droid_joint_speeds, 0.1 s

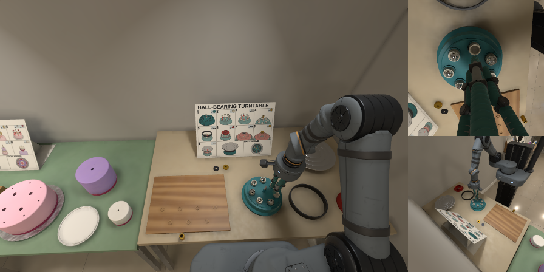R joints 80 -79 39 121 -5 23 53, 408 -156 119, 0 1 -100, -87 -50 0, 18. Torso joints 860. Base. Camera 19 166 874, 68 -2 -73, -3 -100 0

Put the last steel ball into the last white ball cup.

[0.02, 0.06, 0.28, -0.06, 0.04, -0.24, 0.00, 0.91, -0.007, 0.000, 0.000, 0.00]
